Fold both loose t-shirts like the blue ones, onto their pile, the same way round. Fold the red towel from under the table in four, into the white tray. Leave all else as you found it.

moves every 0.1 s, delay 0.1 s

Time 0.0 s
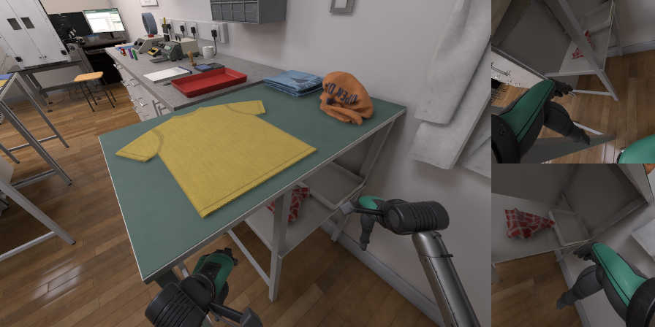C540 R576623328500600501523500597096t515488623i521606624m504606625r487607622l472604602e575603224 L485630294500600500477500403096t515512623i521394624m504394625r487393622l472396602e424597208 E514527

hold
E492502
E470508
E439516
E406524
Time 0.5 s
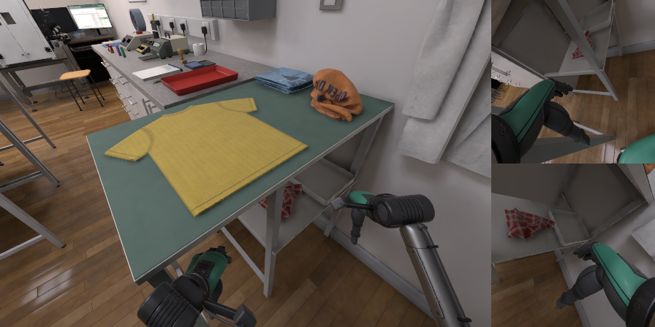C541 R569623333500600501516500599096t515488623i521606624m504606625r487607622l472604602e575603229 L481629293500600500484500401096t515512623i521394624m504394625r487393622l472396602e425597203 E510528

E379531
E360536
E353538
E358537
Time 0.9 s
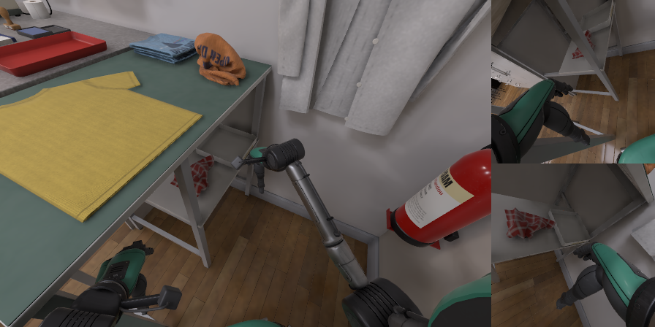C548 R509620353499600500466500594096t515488623i521606624m504606625r487607622l472604602e565600265 L451626275499600500534500406096t515512623i521394624m504394625r487393622l472396602e447594169 E480536

E374533
E400526
E434517
hold
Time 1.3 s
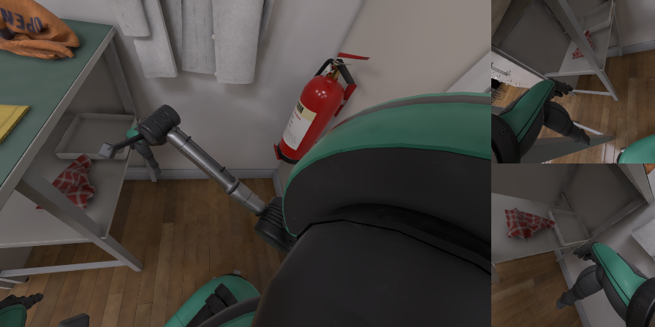C551 R446619341499600500424500565096t515488623i521606624m504606625r487607622l472604602e538599293 L435625245500600500576500435096t515512623i521394624m504394625r487393622l472396602e484593151 E449544

hold
hold
hold
hold
hold
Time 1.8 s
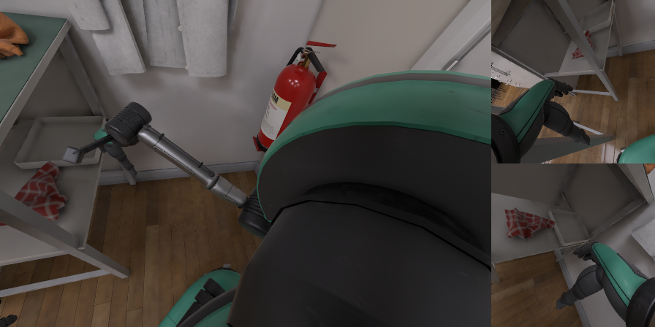C551 R437619336499600500419500558096t515488623i521606624m504606625r487607622l472604602e533599296 L434625239500600500581500442096t515512623i521394624m504394625r487393622l472396602e491593150 E445545

hold
Le489499495
Le472498487
Le461496483
L500500500e459494484
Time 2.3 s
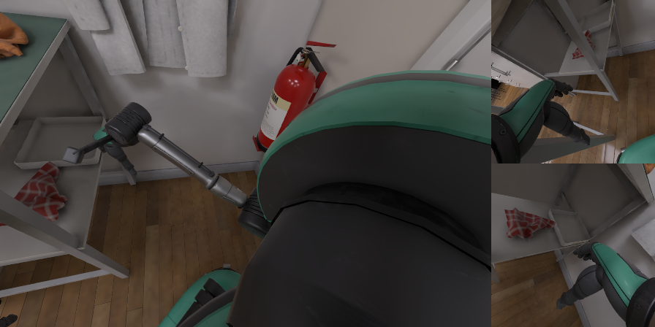C551 R437619336499600500419500558096t515488623i521606624m504606625r487607622l472604602e533599296 L434625239499600500581500442096t515512623i521394624m504394625r487393622l472396602e485592147 E445545

R500499500 L501499500e459492487
Le459490489
Le460488491
Le461486494
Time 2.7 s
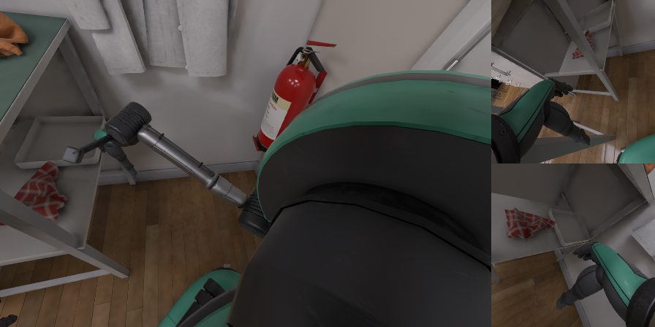C551 R438618336499600500419500558096t515488623i521606624m504606625r487607622l472604602e533599296 L434625239499600500581500442096t515512623i521394624m504394625r487393622l472396602e467589141 E445545

L500500500e463486496
R504500499 L510500509e479500508
R509500497 L526500523e503520526
R513499496 L536499532e518529537
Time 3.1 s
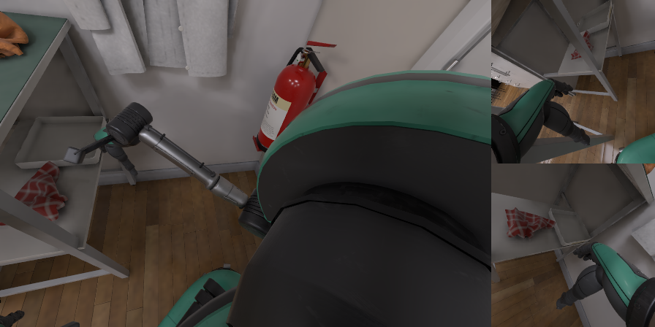C551 R439618336499600500419500558096t515488623i521606624m504606625r487607622l472604602e534599296 L437625242499600500581500442096t515512623i521394624m504394625r487393622l472396602e454585141 E445545

R514499496 L539498535e522528541
R513500496 L538499534
R513500496 L538499534
R511491496 L530488526
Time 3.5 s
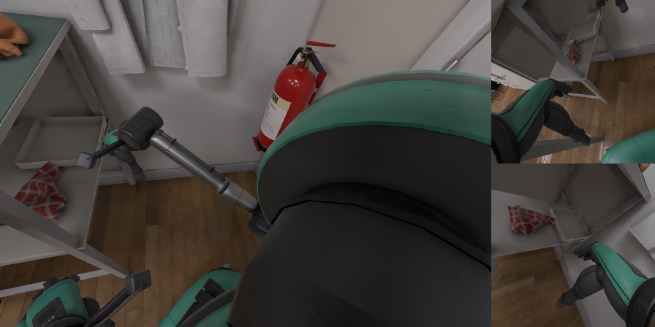C551 R445618334499600500419499558096t515488623i521606624m504606625r487607622l472604602e541600293 L456625259499600499581500442096t515512623i521394624m504394625r487393622l472396602e465599163 E445545

R507478496 L517471512
R505469497 L509461503
R504467497 L506458501e501504525
R504468498 L507458502e500504530
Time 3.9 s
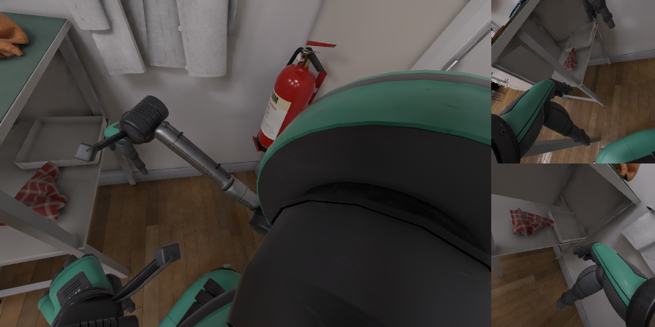C551 R448609333499600500419499558096t515488623i521606624m504606625r487607622l472604602e540599295 L461612262499600500581500442096t515512623i521394624m504394625r487393622l472396602e468601171 E445545

R505468498 L507459502e502503534
R504476498 L505470501e502501527
R501489499 L503487500
hold
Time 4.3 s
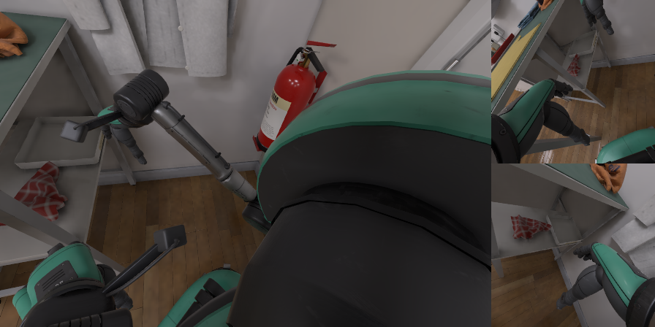C551 R449597332499600500419499558096t515488623i521606624m504606625r487607622l472604602e536598298 L464597263499600500581500442096t515512623i521394624m504394625r487393622l472396602e468602184 E445545

L500500500
hold
R500498500 L500498500
R500494500e501495500 L500494500e500495500
R500489500e502488499 L500490500e500489498
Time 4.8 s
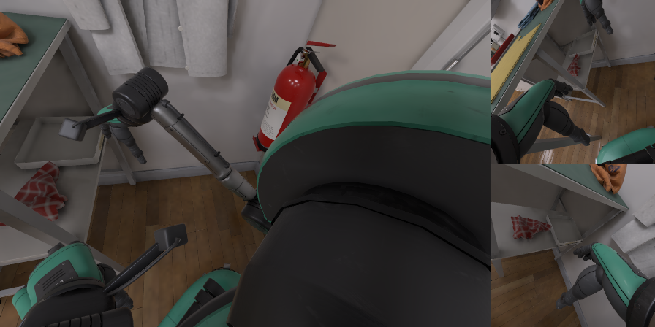C551 R449597332499600500419500558096t515488623i521606624m504606625r487607622l472604602e535598298 L464597263500600500581500442096t515512623i521394624m504394625r487393622l472396602e469602185 E445545

R501485500e503483498 L500485500e501483496
R501482499e504479498 L501483500e502479496
R500478499500500501500e504476498 L501479500e502476496
R500476500e503474499 L500475500501500501500e502475497
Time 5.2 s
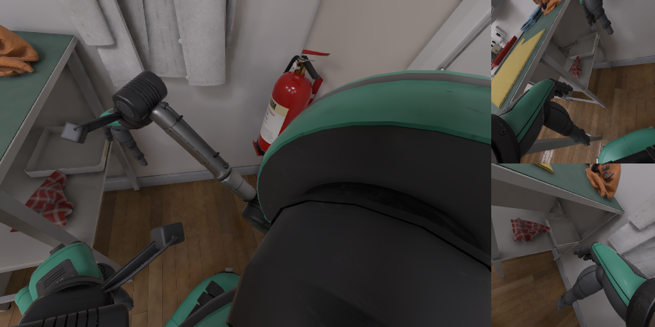C550 R446597334499600500419499558096t515488623i521606624m504606625r487607622l472604602e533597300 L461598265499600500582500442096t515512623i521394624m504394625r487393622l472396602e466601186 E445545

R500473500e500474500 L500473500e502476500
R500476500e500475499 L500476500500500500500e502477500
R500480500e502476498 L500479500e502477498
R500481500e503477498 L500481500e502477496
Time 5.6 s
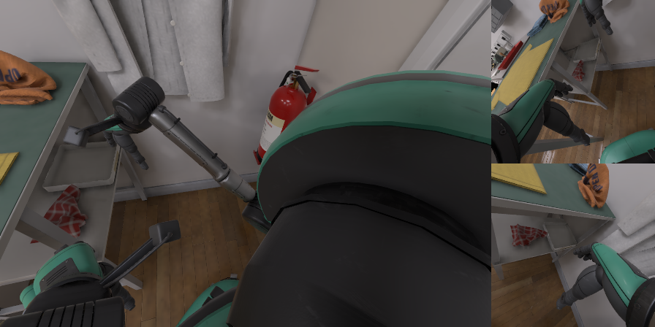C549 R442597336498600500418499558096t515488623i521606624m504606625r487607622l472604602e529598303 L457598268499600500582501442096t515512623i521394624m504394625r487393622l472396602e464603189 E445545

R500479500e502477498 L500480499e501477497
R500479500e502477499 L500479499e501478498
R500480500e502477499 L500480500e502478498
R500481500e503478498 L500481501e502478497
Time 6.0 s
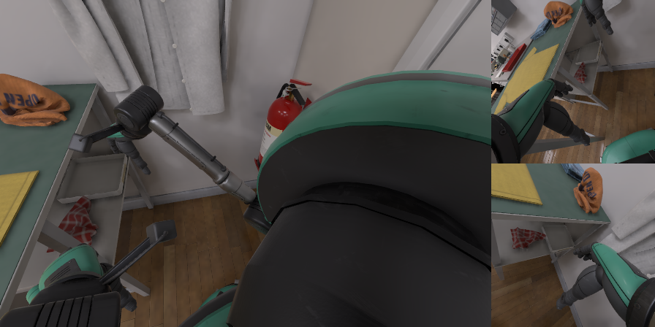C548 R438599338498600500418499557096t515488623i521606624m504606625r487607622l472604602e526597305 L453599270499600500582501443096t515512623i521394624m504394625r487393622l472396602e461602190 E445545

R501480500e502477498 L500480500e502478498
R501481500e502478498 L500480500e501478498
R500482499e502478498 L500481500e501478498
R500480499e501478499 L500480500e501478498
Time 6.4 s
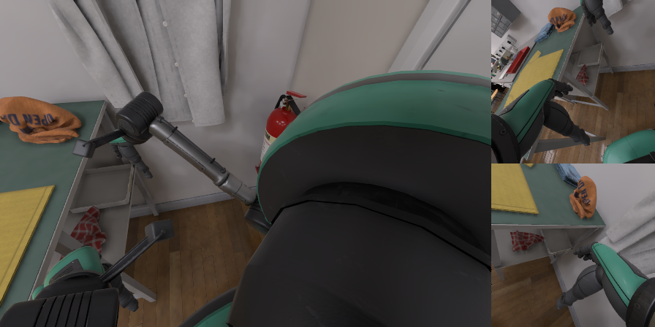C547 R435600340498600500418499557096t515488623i521606624m504606625r487607622l472604602e524598306 L451600272499600500582501443096t515512623i521394624m504394625r487393622l472396602e459604191 E445545

R500480500e501478499 L500480500e502478498
R500480500e501477499 L500479500e502478499
R500481500e501478499 L500481500e501478498
R500480500e501478499 L501481500e501479498
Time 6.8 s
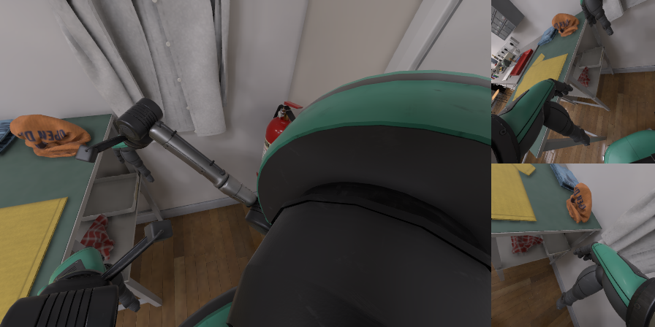C546 R433601342498600500418499557096t515488623i521606624m504606625r487607622l472604602e522598307 L448601273499600500582501443096t515512623i521394624m504394625r487393622l472396602e457604192 E445545

R500480500e500478499 L500480500e501479499
R500480500e500478499 L500479500e501478499
R500481500500500499500e501478499 L500481500e501478498
R500481500e501478500 L500481500e501478498
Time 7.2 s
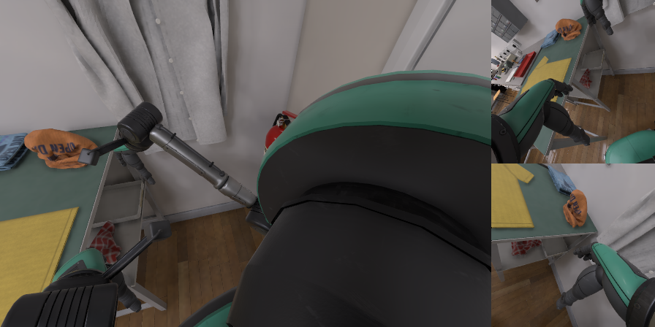C546 R431602343498600500418499557096t515488623i521606624m504606625r487607622l472604602e521598308 L447602275499600500582501443096t515512623i521394624m504394625r487393622l472396602e456604193 E445545

R500481500e501478500 L500480499e501479499
R500482500e502479499 L500481499499500499500e501479499
R500480500e501479499 L500480500e501478499
R500480500e501478499 L500480500e500478498
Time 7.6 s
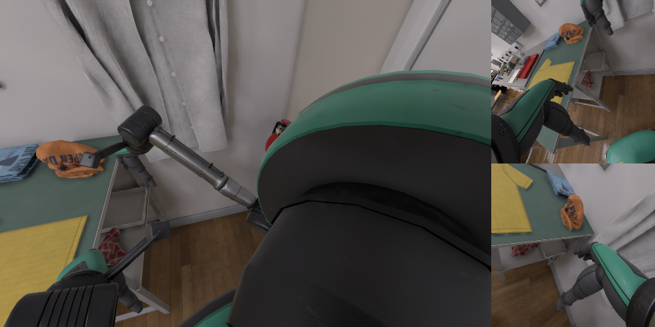C545 R430603344499600500418500557096t515488623i521606624m504606625r487607622l472604602e520597309 L445603275499600500582500443096t515512623i521394624m504394625r487393622l472396602e455604193 E445545

R500483500e502479499 L500483500e500479496
R500488500e503482498 L500487500e501481494
R500492500e502488499 L500491500e501487496
R500496500e501495500 Le500495498
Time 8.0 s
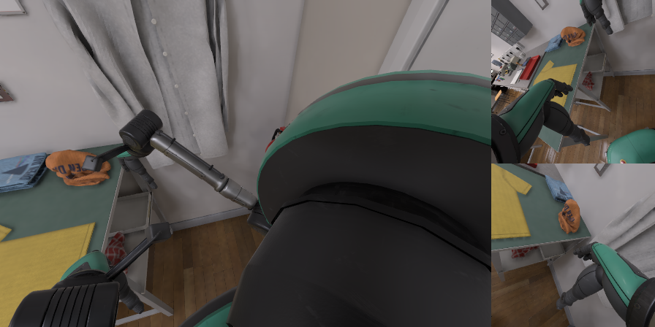C545 R429605344499600500418499557096t515488623i521606624m504606625r487607622l472604602e520598309 L445604276500600499582500443096t515512623i521394624m504394625r487393622l472396602e454604193 E445545

hold
hold
hold
hold
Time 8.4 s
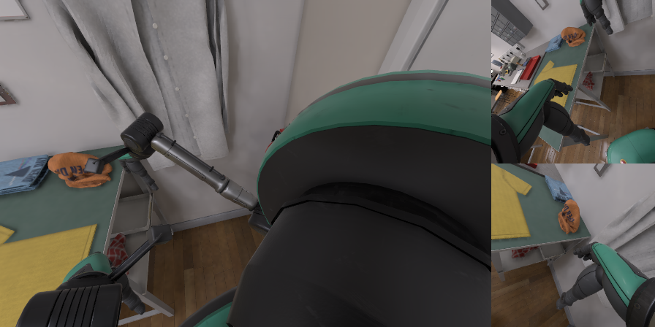C545 R429605344499600500418500557096t515488623i521606624m504606625r487607622l472604602e520598309 L445605276500600499582500443096t515512623i521394624m504394625r487393622l472396602e455604192 E445545

L500498500
E509500
E530502
E561504
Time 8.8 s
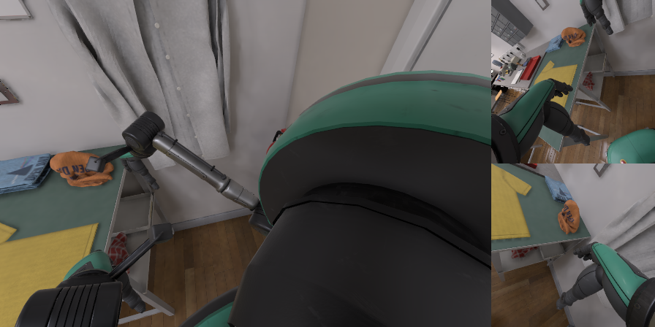C545 R433605347499600500420500560096t515488623i521606624m504606625r487607622l472604602e523598308 L446605278500600499580500440096t515512623i521394624m504394625r487393622l472396602e453604194 E447545

E594507
E622509
E641510
R500499499 E649510
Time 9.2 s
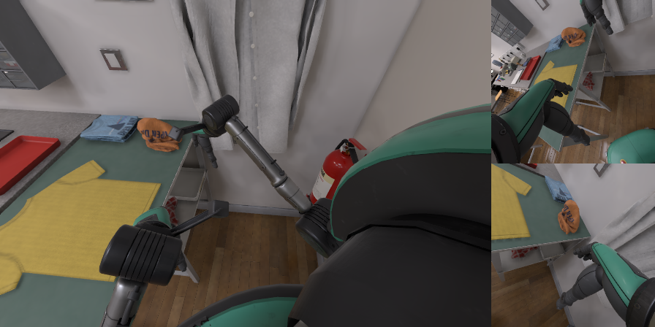C547 R483605366499600500449500586096t515488623i521606624m504606625r487607622l472604602e551597295 L469604297500600500551500414096t515512623i521394624m504394625r487393622l472396602e443604217 E470547

E645510
E629509
E604508
E570505
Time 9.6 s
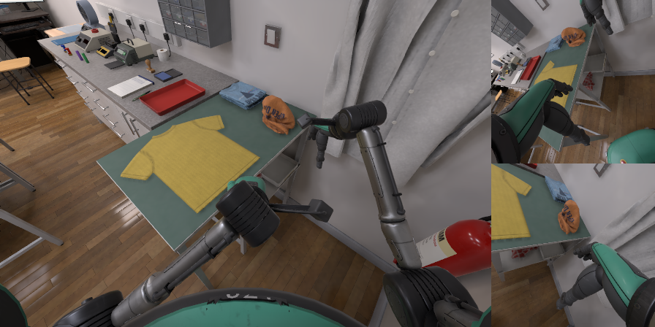C549 R564604354499600501508499600096t515488623i521606624m504606625r487607622l472604602e579596257 L513604306499600500492500400096t515512623i521394624m504394625r487393622l472396602e446603255 E505549

hold
hold
hold
hold
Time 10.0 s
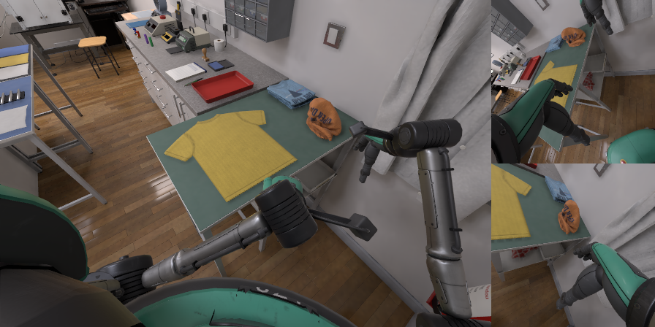C550 R585603341500600501526500597096t515488623i521606624m504606625r487607622l472604602e582596243 L526603303499600500474500403096t515512623i521394624m504394625r487393622l472396602e451603265 E515550

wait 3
B501498503
B505492512
B511484526
B518476539
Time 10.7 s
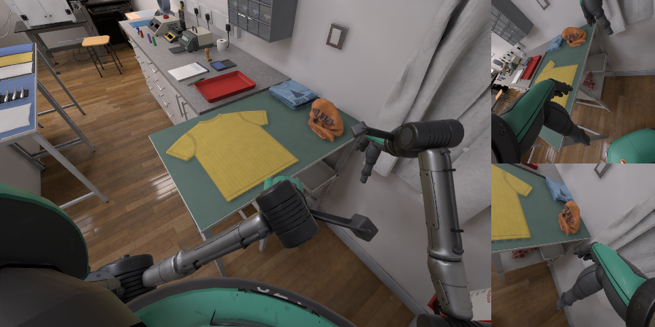C550 R585603341500600501526499597096t515488623i521606624m504606625r487607622l472604602e584596244 L527603303500600500474500403096t515512623i521394624m504394625r487393622l472396602e452603266 E515550

B523469550
B527463559
B531459567
B533457572
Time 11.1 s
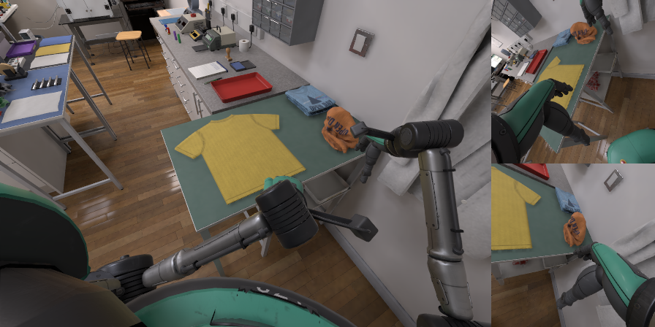C550 R585603341500600501526499597096t515488623i521606624m504606625r487607622l472604602e585596247 L526603303499600500474500403096t515512623i521394624m504394625r487393622l472396602e453603265 E515550

B534456574
B534456574
B533458571
R500500501 B530461566
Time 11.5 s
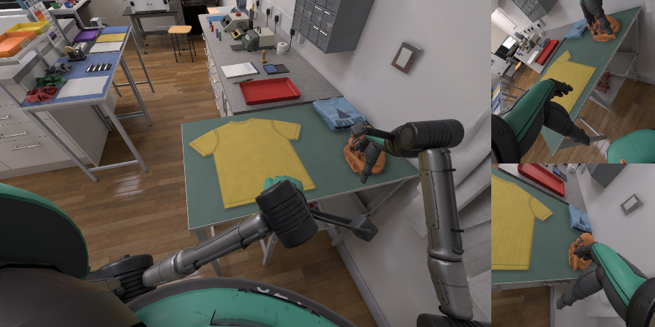C550 R585603341500600501526499597096t515488623i521606624m504606625r487607622l472604602e582596244 L526603303499600500474500403096t515512623i521394624m504394625r487393622l472396602e451603266 E515550

B526465558
B521471548
B516478536
B510485523
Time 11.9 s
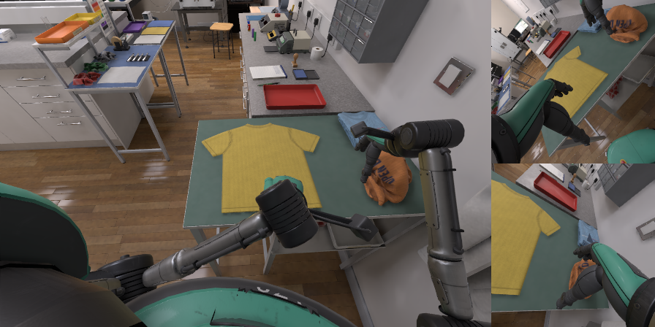C550 R585604341499600500526500597096t515488623i521606624m504606625r487607622l472604602e582596244 L526603303499600500474500403096t515512623i521394624m504394625r487393622l472396602e450603265 E515550

B504493510
B501499503
B500500501
B501498502
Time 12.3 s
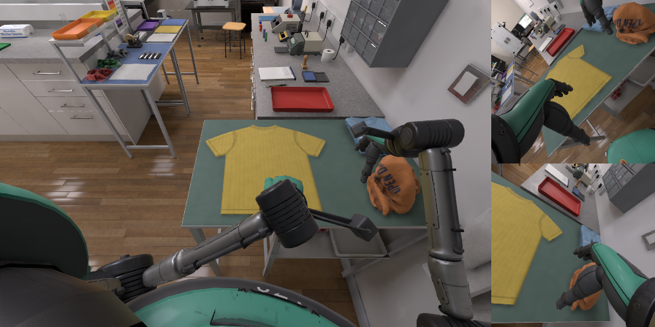C550 R585604341499600500526500597096t515488623i521606624m504606625r487607622l472604602e582596243 L526603303499600500474500403096t515512623i521394624m504394625r487393622l472396602e450603265 E515550

B502497504
B503496506
B503496506
B503495507
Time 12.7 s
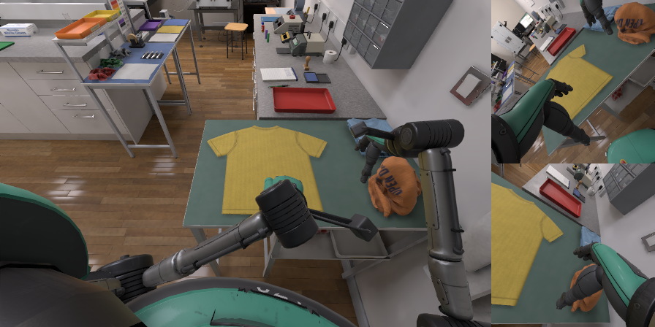C550 R585603341500600501526499597096t515488623i521606624m504606625r487607622l472604602e583596243 L526603303499600500474500403096t515512623i521394624m504394625r487393622l472396602e451603266 E515550

B503495509
B504494510
B504494510
B505493511
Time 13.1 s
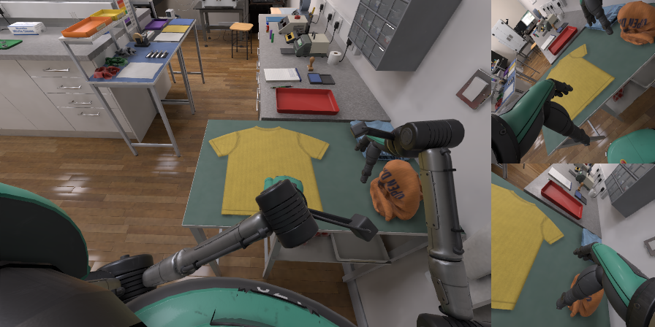C550 R585603341500600501526499597096t515488623i521606624m504606625r487607622l472604602e583596244 L526603303500600500474500403096t515512623i521394624m504394625r487393622l472396602e451603266 E515550

B505492512
B505492512
B505492513
B506492514
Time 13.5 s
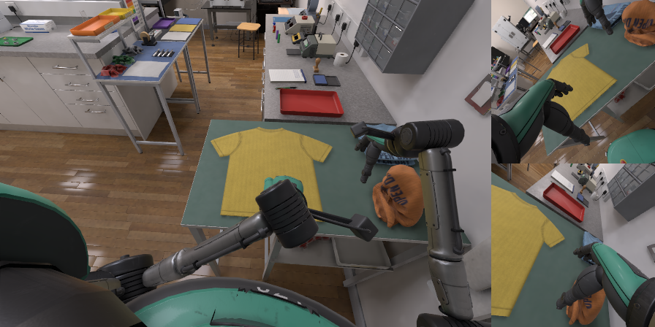C550 R585603341500600501526500597096t515488623i521606624m504606625r487607622l472604602e582596243 L526603303499600500474500403096t515512623i521394624m504394625r487393622l472396602e451603265 E515550

B506491514
B506491514
B506491514
B506491514
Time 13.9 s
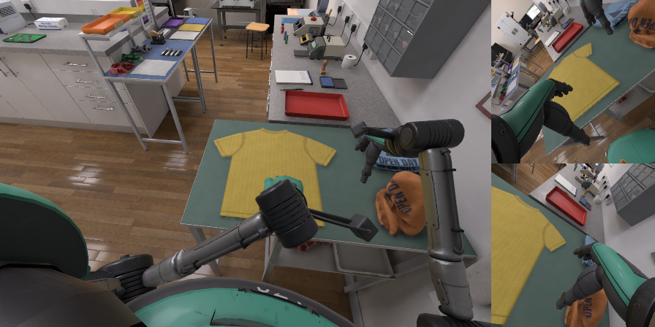C550 R585603341500600501526500597096t515488623i521606624m504606625r487607622l472604602e583596244 L526603303499600500474500403096t515512623i521394624m504394625r487393622l472396602e451603265 E515550

B506491514
B506492514
B506492513
B506492513
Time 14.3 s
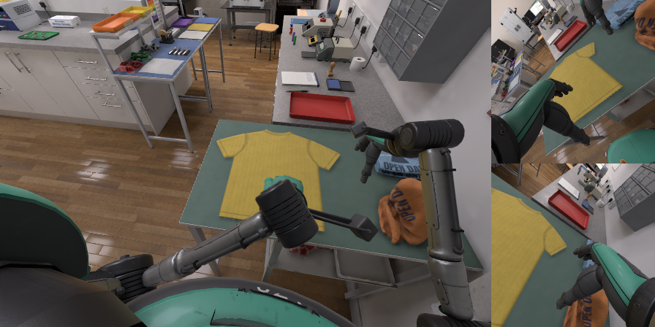C550 R585603341500600501526500597096t515488623i521606624m504606625r487607622l472604602e582596243 L526603303499600500474500403096t515512623i521394624m504394625r487393622l472396602e451603266 E515550

B505492512
B505493512
B505493511
B505493510
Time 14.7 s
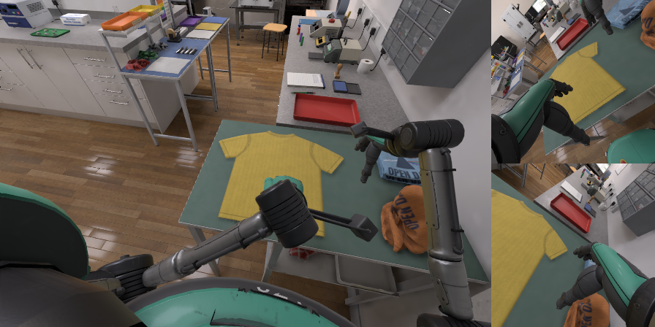C550 R585603341500600501526500597096t515488623i521606624m504606625r487607622l472604602e583596244 L526603303499600500474500403096t515512623i521394624m504394625r487393622l472396602e451603266 E515550

B504494509
B503495509
B503495508
B503496506
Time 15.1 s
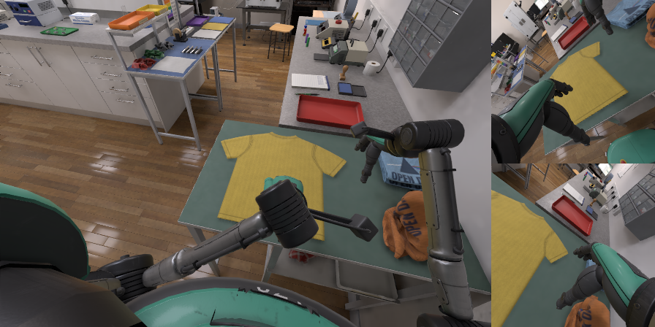C550 R585603341499600501526500597096t515488623i521606624m504606625r487607622l472604602e582596243 L526603303499600500474500403096t515512623i521394624m504394625r487393622l472396602e451603265 E515550

B502497505
B501498504
B501498503
hold
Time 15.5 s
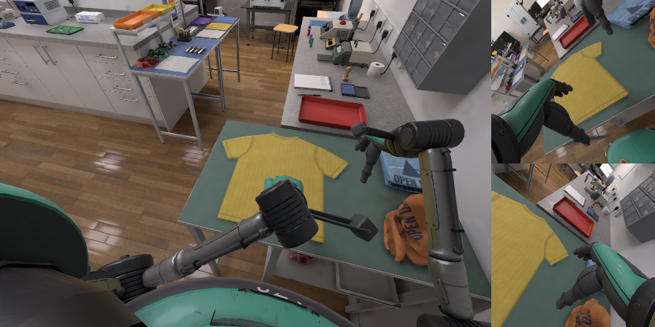C550 R585603341500600501526500597096t515488623i521606624m504606625r487607622l472604602e582596243 L526603303499600500474500403096t515512623i521394624m504394625r487393622l472396602e451603265 E515550

hold
hold
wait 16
R500501500 L500501500
R500506500e500506500 L500506500e500506500
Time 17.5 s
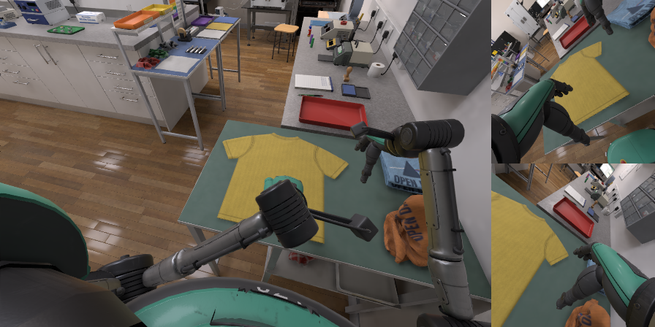C550 R585603341500600501526500597096t515488623i521606624m504606625r487607622l472604602e583596243 L526603303499600500474500403096t515512623i521394624m504394625r487393622l472396602e451603266 E515550

R500513500e501513500 L500513500e500514500
R500521500e501520500 L500520500e500521500
R500525500e501523499 L500524500e499523500
R500525500e501523499 L500526500e498523499
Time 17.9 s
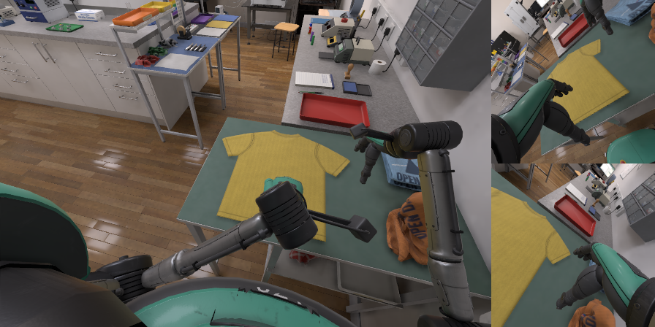C550 R585605341500600501526500597096t515488623i521606624m504606625r487607622l472604602e583596243 L526604303499600500474500403096t515512623i521394624m504394625r487393622l472396602e450603265 E515550

R500521500e501522501 L500522500e500522500
R500519500e501521501 L500519500e501521501
R500519500e501521502 L500518500e502521502
R500519500e501521502 L500518500e502521502
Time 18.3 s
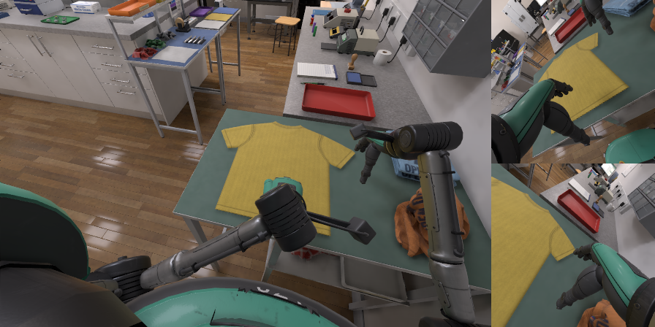C551 R585605340500600501526500597096t515488623i521606624m504606625r487607622l472604602e583597241 L526605302499600500474500403096t515512623i521394624m504394625r487393622l472396602e449603264 E515550

R500519500e501521502 L500519500e502521502
R500518500e501521502 L500519500e501521501
R500515500e502521503 L500516500e503521502
R500508500e502517505 L500509499e505518504
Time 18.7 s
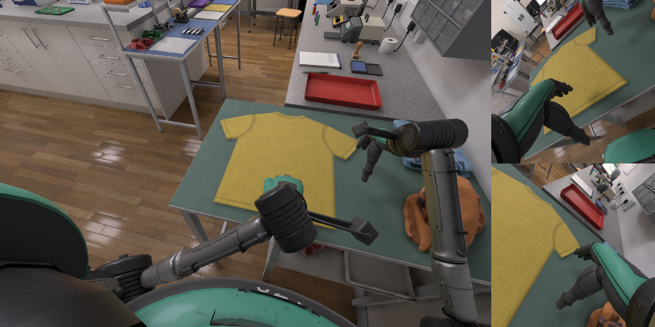C552 R584604338500600501526500597096t515488623i521606624m504606625r487607622l472604602e583598240 L525604300499600500474500403096t515512623i521394624m504394625r487393622l472396602e450604263 E515550

hold
hold
hold
hold
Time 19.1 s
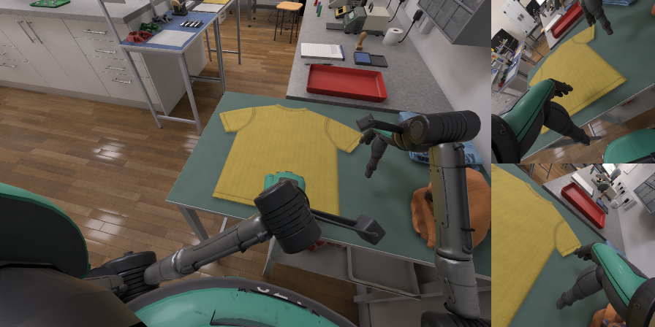C552 R584601337500600501526499597096t515488623i521606624m504606625r487607622l472604602e583596240 L525601299500600500474500403096t515512623i521394624m504394625r487393622l472396602e450602262 E515550

hold
R490499495500494500500t500504501i500496501m500496500r500496500l500497502 L491499520500506500500t500496501i500504501m500504500r500505500l500503502
R480497489500488500500t500510501i500490501m500490500r500490500l500493504 L483498540500513500500t500490501i500510501m500510500r500510500l500507504
R476497487500486500500t500510501i500488501m500488500r500488500l500491504 L479497547500515500500t500490501i500512501m500512500r500512500l500509504
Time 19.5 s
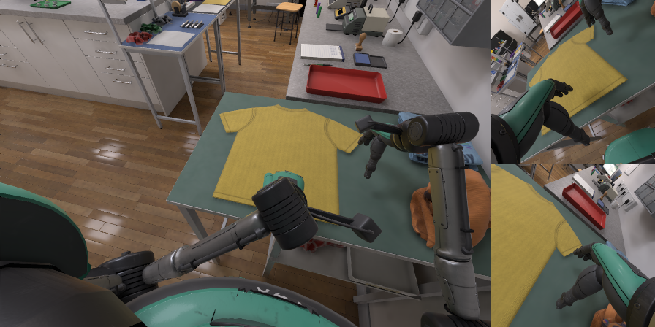C552 R582601336499600501523499597096t515489623i521605625m504605625r487606622l472604603e583596239 L523602302499600500471500404096t515511623i521396625m504395625r488394622l472396603e448602264 E515550

R476497488499486500500t500512500i500488500m500488500r500488500l501491504 L479496546500515500500t500488500i500512500m500512500r500512500l501509504
R477497487499486500500t500512500i500489500m500488500r500488500l501492503 L480496546500515499500t500488500i500511500m500512500r500512500l501508503
R478497487500486500500t500512500i500489500m500488500r500488500l500491502 L481496546500514499500t500488500i500511500m500512500r500512500l500509502
R477496487500487500500t500502500i500500499m500499500r500494500 L480496546501514500500t500498500i500500499m500501500r500506500
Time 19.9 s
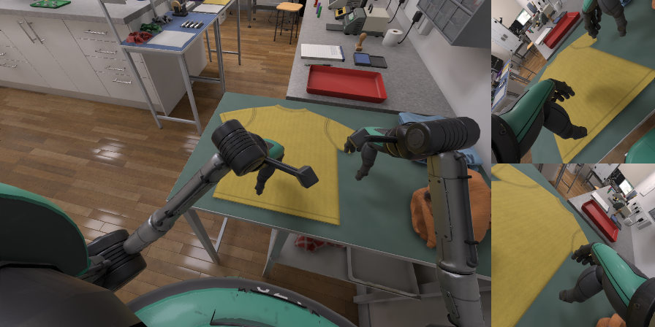C552 R572600330500600500501500600070t515504624i521588626m504590625r488590622l473593608e583597236 L515600322499600499449499414070t515496624i521412626m504410625r488410622l473407608e439599272 E515550

R477496487499487501500t500510500i500496500m500498500r500495500l500494500 L480497545501515500500t500490500i500504500m500502500r500505500l500506500
R476497488499486501500t500501500m500497500r500498500l500498500 L480497545500515500500t500499500m500503500r500502500l500502500
R477496488500486500500t500504500i500494500m500495500r500497500l500497500 L480497546500514500500t500496500i500506500m500505500r500503500l500503500
R478496487500486500500t500501500m500495500 L480496546500514499500t500499500m500505500
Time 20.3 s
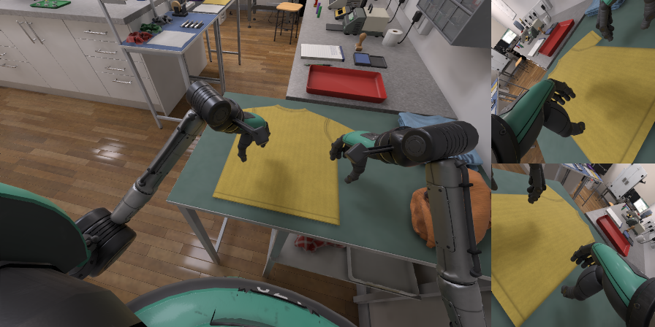C552 R562598325500600500481500598055t515513625i521582625m504584625r488582622l472584609e583597234 L506598343499600500431499427055t515487625i521418625m504416625r488418622l473416609e433593281 E515550

R476497488499486500500t500511499i500495500m500498500 L481497544501514499500t500489499i500505500m500502500
R468501493499485500500t500501500i500499500m500498500 L484501536501512500500t500499500i500501500m500502500
R459504497500483501500t500499500 L487505528500510500500
R456506498500483501500i500502500 L489506525500509500500i500498500
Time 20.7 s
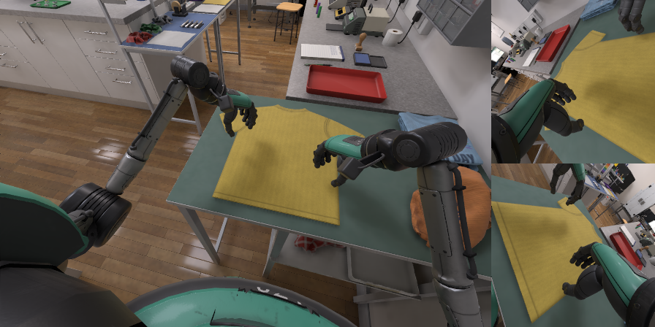C552 R550597320501600500460500592045t515518624i521577625m504580625r488580622l472582609e583598234 L498597361500600500418500442045t515482624i521423625m504420625r488420622l472418609e431587291 E515550

R456506498500483501500 L489506524501509500500
R456507499500483500500 L490507524501509500500
R455507499500483500500 L490507524501509500500
R456506499500483501500e495495518 L490506524500509500500
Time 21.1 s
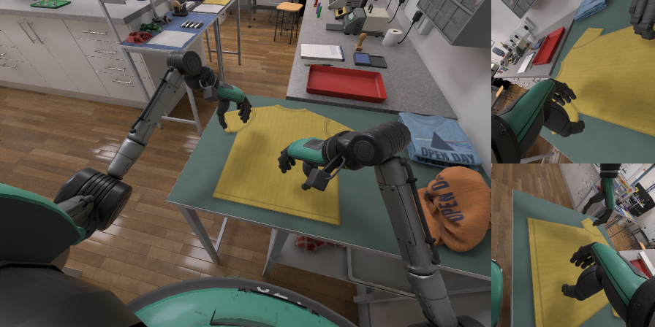C552 R531600319500600500437500578050t515515624i521579625m504579625r488580622l472582609e578598240 L493600372500600500411500455050t515486625i521421625m504421625r488420622l472418609e432582296 E515550

R456506499500483501500e498493520 L489506525500509500500
R457506499500483501500e502489524 L489507525500509500500
R456506498500483501500e504486528 L490507525500509500500
R456506498500483501500e501484529 L490506525501509500500
